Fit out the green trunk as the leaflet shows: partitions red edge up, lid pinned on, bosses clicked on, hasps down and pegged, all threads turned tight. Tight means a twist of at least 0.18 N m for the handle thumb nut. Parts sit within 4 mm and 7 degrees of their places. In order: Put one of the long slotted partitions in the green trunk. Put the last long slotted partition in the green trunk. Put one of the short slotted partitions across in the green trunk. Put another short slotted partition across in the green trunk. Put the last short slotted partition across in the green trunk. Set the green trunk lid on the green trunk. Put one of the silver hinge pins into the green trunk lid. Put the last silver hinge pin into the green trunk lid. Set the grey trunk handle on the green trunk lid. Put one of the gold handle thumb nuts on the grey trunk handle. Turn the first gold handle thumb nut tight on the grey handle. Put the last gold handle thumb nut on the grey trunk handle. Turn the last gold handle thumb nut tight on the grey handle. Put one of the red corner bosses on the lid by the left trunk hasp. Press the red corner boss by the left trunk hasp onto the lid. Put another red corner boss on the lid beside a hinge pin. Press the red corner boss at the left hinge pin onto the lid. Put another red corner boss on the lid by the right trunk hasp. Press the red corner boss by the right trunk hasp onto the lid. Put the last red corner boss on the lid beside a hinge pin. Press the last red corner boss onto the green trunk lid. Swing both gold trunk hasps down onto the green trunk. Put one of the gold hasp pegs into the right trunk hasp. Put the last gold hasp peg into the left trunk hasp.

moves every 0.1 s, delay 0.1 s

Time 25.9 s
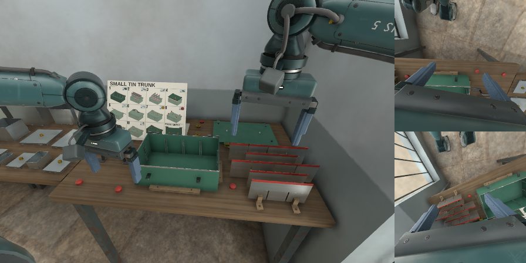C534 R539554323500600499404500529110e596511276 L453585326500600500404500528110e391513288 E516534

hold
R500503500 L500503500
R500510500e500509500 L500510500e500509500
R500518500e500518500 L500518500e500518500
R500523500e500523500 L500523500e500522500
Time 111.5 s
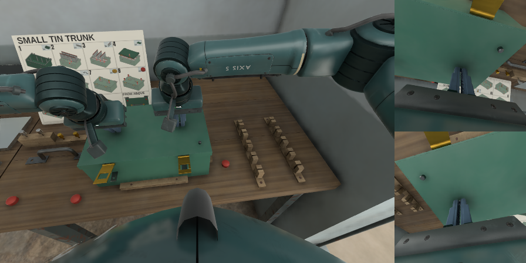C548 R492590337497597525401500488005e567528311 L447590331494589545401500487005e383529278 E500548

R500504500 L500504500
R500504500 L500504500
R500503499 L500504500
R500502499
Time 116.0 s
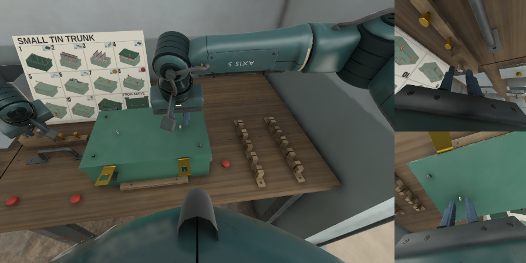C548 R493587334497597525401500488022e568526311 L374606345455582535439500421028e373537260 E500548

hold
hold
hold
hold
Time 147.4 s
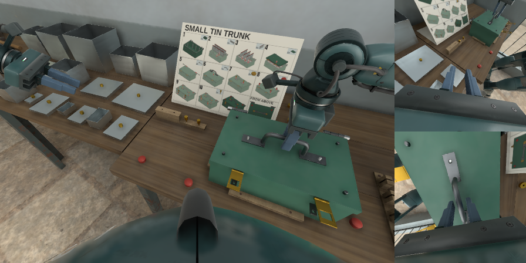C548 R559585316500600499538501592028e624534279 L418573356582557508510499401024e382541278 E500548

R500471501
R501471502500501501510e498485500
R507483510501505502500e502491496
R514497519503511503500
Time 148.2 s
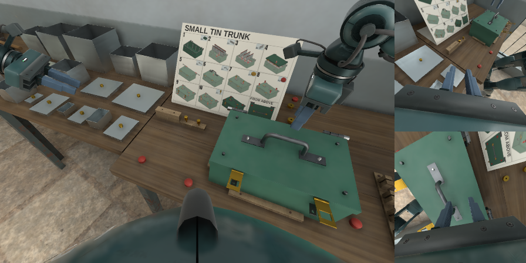C548 R566576326495600506555498584038e626532276 L418573356582557508510499401024e382541278 E500548

R518514525505514503500
R517514525505514504500
R517514525505514504500
R517514525505514504500
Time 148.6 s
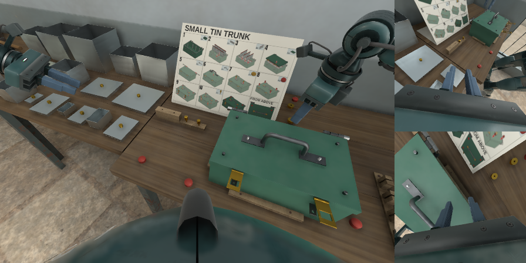C548 R572582335492599513570496571038e628535273 L418573356582557508510499401024e382541278 E500548

R518514525506514504500
R518514526506514504500
R518513525505514503500
R517513525505514503500
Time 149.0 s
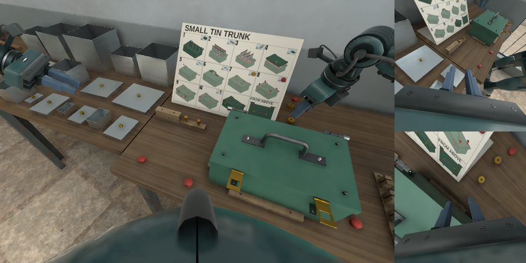C548 R580588347490597523584496554038e628538273 L418573356582557508510499401024e382541278 E500548

R517513525505514504500
R517514524505513504500
R517516524505513504500e497502505
R516518522505512503500e497505504
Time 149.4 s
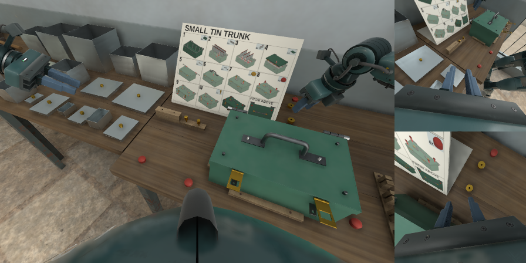C548 R589595359490594533595499533038e627541274 L418573356582557508510499401024e382541278 E500548

R512522516504509502500e497508504
R506528508502505501500
R503528504
R501523501
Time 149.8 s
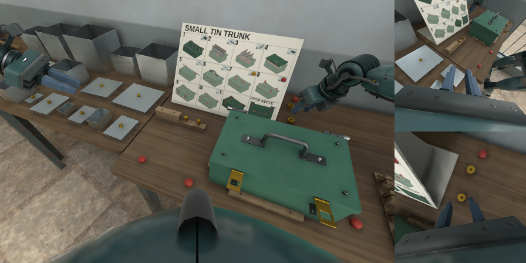C548 R594603366492592538598501520038e626543276 L418573356582557508510499401024e382541278 E500548

R500513499
hold
hold
hold
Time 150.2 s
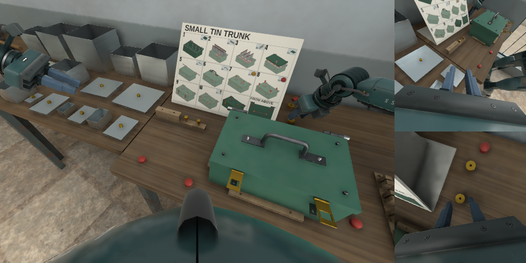C548 R594611366492592539598500519038e625546277 L418573356582557508510499401024e382541278 E500548

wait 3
R499508504500499500500
R498515507500497500500
R498518507500496500500
R499516506500497500500
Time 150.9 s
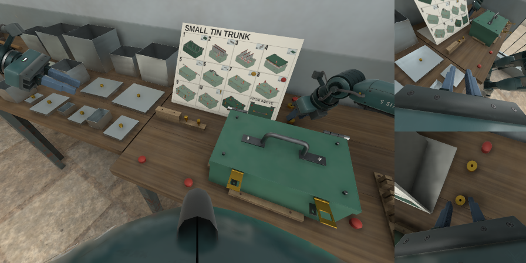C548 R594614368491592539598500521038e624547278 L418573356582557508510499401024e382541278 E500548

R499510504500498500500
hold
hold
R500499500500500500462
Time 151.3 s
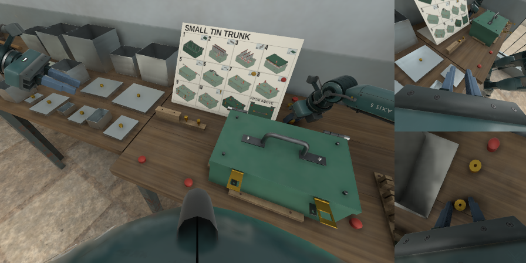C548 R593619370490592538597500524038e622549280 L418573356582557508510499401024e382541278 E500548

hold
hold
hold
hold
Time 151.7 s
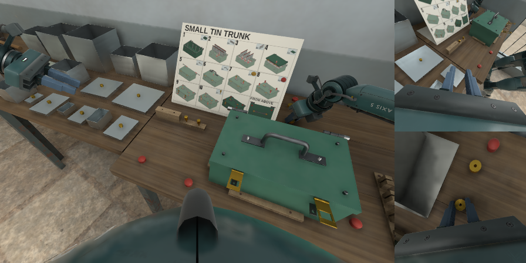C548 R593619370490592538597500524023e622549280 L418573356582557508510499401024e382541278 E500548

hold
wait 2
R500491500
R500481500
R500467500
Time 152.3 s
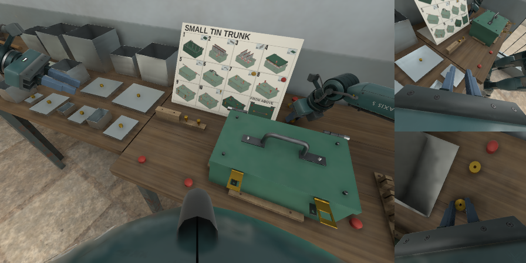C548 R593617370490592538597500524023e622548280 L418573356582557508510499401024e382541277 E500548

R500456499
R498449493500499500500
R496451484500497501500
R493462469500494500500
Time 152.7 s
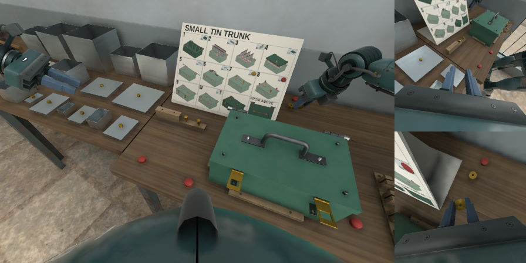C548 R593597367489592539597500526023e625543277 L418573356582557508510499401024e382541277 E500548

R489477455500491500500
R486485447500489500500
R486489445499489500500
R486491444499489500500
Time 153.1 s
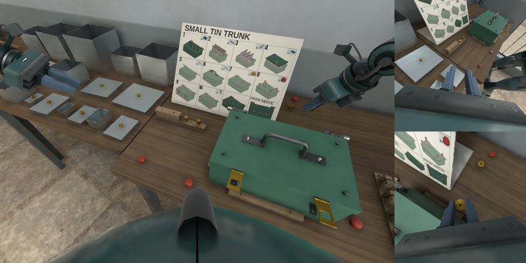C548 R588586347485591537592500539023e633539264 L418573356582557508510499401024e382541278 E500548

R486491444499489501500
R486491443499489501500
R486491445499489500500
R487497450499490500500
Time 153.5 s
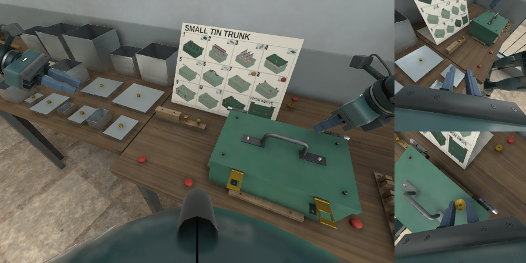C548 R582582323479592534585500553023e638537246 L418573356582557508510499401024e382541278 E500548

R489504457500491500500
R494513474
R498517491499498501500
R500512499
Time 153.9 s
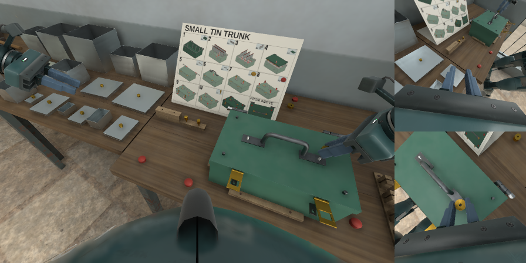C548 R578585308475592532579500561023e639536233 L418573356582557508510499401024e382541278 E500548

hold
R500500500
hold
hold
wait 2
